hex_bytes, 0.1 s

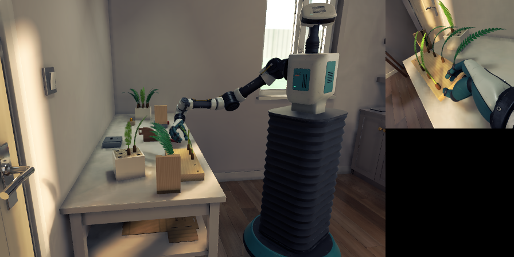R -50 427 1374, 47 65 -59, -77 -1 -63, 25, tips 15 27 124, 24 67 125, 6 68 126, -10 40 66, -22 40 59. Base. Camera 1269, 0 26 97, 100 -1 0

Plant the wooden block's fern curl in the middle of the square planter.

7FB7FF80E7FA80680DBC0800800800800800800800800800800800800800800800800800800
